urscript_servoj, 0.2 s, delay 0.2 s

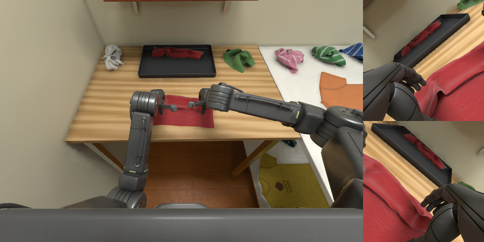R joints 61 38 -82 111 26 -73 79, 529 -86 926, 7 7 -100, 100 1 7, 59, tips 13 4 105, 18 75 106, 3 75 106, -11 76 102, -23 75 91. L joints 10 -9 -13 111 -13 -78 11, 531 81 923, 14 -7 -99, -99 -1 -14, 59, tips 12 -4 105, 18 -75 106, 3 -75 106, -10 -76 102, -23 -77 91. Torso joints 780. Base. Head 0 57. Camera 124 -1 1436, 54 0 -84, 0 -100 0
servoj([1.0679, 0.6677, -1.4380, 1.9307, 0.4582, -1.2725, 1.3703]) # right
rq_move(68) # right
set_thumb([0.013, 0.004, 0.105]) # right
set_index([0.018, 0.075, 0.106]) # right
set_middle([0.003, 0.075, 0.106]) # right
set_ring([-0.011, 0.076, 0.102]) # right
set_little([-0.023, 0.075, 0.091]) # right
servoj([0.1832, -0.1597, -0.2287, 1.9415, -0.2189, -1.3652, 0.1973]) # left
rq_move(68) # left
set_thumb([0.012, -0.004, 0.105]) # left
set_index([0.018, -0.075, 0.106]) # left
set_middle([0.003, -0.075, 0.106]) # left
set_ring([-0.010, -0.076, 0.102]) # left
set_little([-0.023, -0.077, 0.091]) # left
set_torso([0.780])
set_base([0.000, 0.000, 0.0000])
set_head([-0.0007, 0.9986])

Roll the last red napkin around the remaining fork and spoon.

servoj([1.0931, 0.6349, -1.4225, 1.8371, 0.5385, -1.2359, 1.3149]) # right
rq_move(42) # right
set_thumb([0.013, 0.000, 0.105]) # right
set_index([0.018, 0.079, 0.106]) # right
set_middle([0.003, 0.079, 0.106]) # right
set_ring([-0.011, 0.080, 0.102]) # right
set_little([-0.023, 0.080, 0.089]) # right
servoj([0.2136, -0.0997, -0.2627, 1.8899, -0.1956, -1.2614, 0.2678]) # left
rq_move(35) # left
set_thumb([0.013, 0.001, 0.105]) # left
set_index([0.018, -0.080, 0.106]) # left
set_middle([0.003, -0.080, 0.106]) # left
set_ring([-0.010, -0.080, 0.102]) # left
set_little([-0.023, -0.081, 0.090]) # left
